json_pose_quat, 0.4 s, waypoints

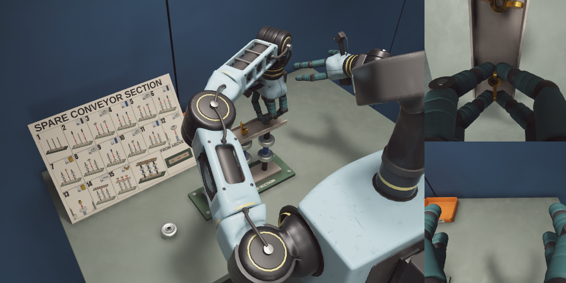R 584 -271 284, 90 8 -44, 9 -100 -1, 112, tips 19 -66 131, 19 66 131, -19 66 131, -19 -66 131. L 501 -57 238, 0 0 -100, 99 13 0, 0, tips 18 7 130, 19 -8 131, -19 -8 131, -19 7 131. Base. Camera -214 439 941, 67 -30 -68, -44 -90 -4
{"right": {"position": [0.584, -0.271, 0.284], "rotation": [0.027, -0.847, -0.035, -0.530], "gripper": 0.112, "thumb": [0.019, -0.066, 0.131], "index": [0.019, 0.066, 0.131], "middle": [-0.019, 0.066, 0.131], "ring": [-0.019, -0.066, 0.131]}, "left": {"position": [0.501, -0.057, 0.238], "rotation": [0.000, -0.661, -0.751, -0.001], "gripper": 0.000, "thumb": [0.018, 0.007, 0.130], "index": [0.019, -0.008, 0.131], "middle": [-0.019, -0.008, 0.131], "ring": [-0.019, 0.007, 0.131]}, "base": [0.000, 0.000, 0.000]}

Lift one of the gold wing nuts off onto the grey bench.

{"left": {"position": [0.501, -0.057, 0.242], "rotation": [0.002, -0.422, -0.906, -0.001], "thumb": [0.018, -0.003, 0.126], "index": [0.019, 0.007, 0.123], "middle": [-0.019, 0.008, 0.123], "ring": [-0.019, -0.008, 0.123]}}
